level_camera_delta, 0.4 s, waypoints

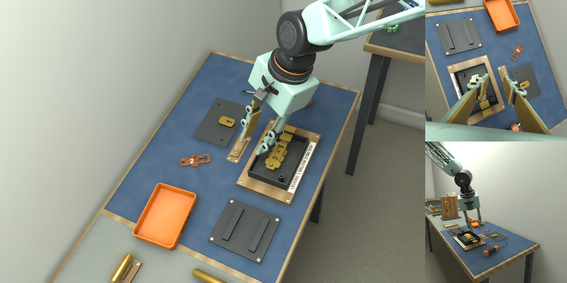R -9 901 631, -32 95 -3, -56 -17 81, 45. Camera 990, -11 82 57, 99 13 0

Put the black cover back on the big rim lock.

R472510541491542533500
